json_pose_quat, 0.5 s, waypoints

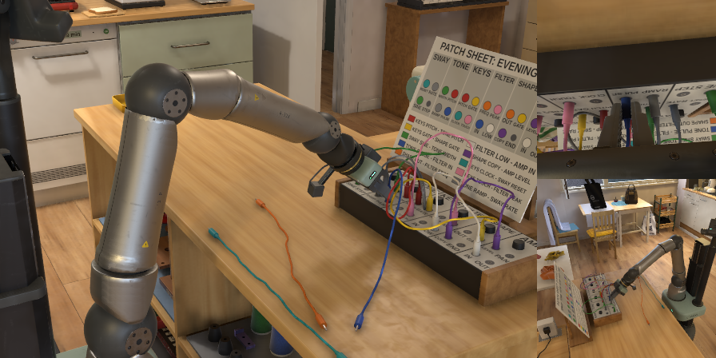R 628 77 83, 72 -1 -69, 1 100 0, 11. Base. Camera -234 -982 677, 45 80 -39, 87 -49 0
{"arm": {"position": [0.628, 0.077, 0.083], "rotation": [0.392, 0.006, 0.920, -0.001], "gripper": 0.011}, "base": [0.000, 0.000, 0.000]}

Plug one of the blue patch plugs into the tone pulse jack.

{"arm": {"position": [0.628, 0.077, 0.081], "rotation": [0.380, 0.005, 0.925, -0.003], "gripper": 0.026}}
